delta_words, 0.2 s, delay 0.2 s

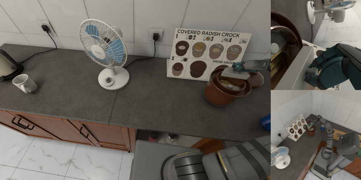R 498 431 444, 7 81 59, -96 -11 26, 13, tips 14 27 104, 18 52 105, 4 54 105. Base. Camera 643, 0 80 59, 100 0 0

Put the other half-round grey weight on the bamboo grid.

R left 2 down 10 away 1 tipaway 2 cw 1 tipleft 3 close 13t500512496i500493497m500494498 B500500500
